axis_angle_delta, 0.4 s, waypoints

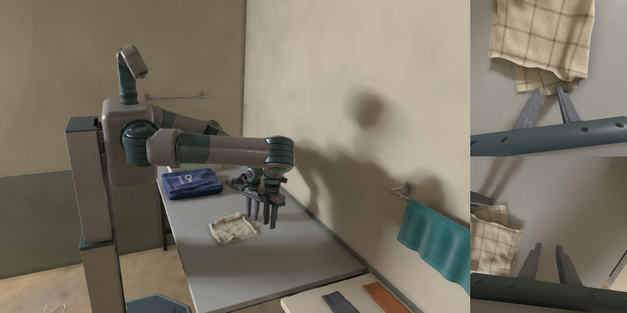R 599 -160 117, 0 0 -100, 25 -97 0, 33. L 621 73 15, 0 0 -100, -48 88 1, 36. Base. Camera 12 -1212 900, 34 87 -36, 93 -36 2

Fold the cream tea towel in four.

left position: 0.0 -0.1 -0.3; rotation: -0.47 -0.84 -0.27 0.1; gripper: 2.6
base: 0.0 0.0 0.0
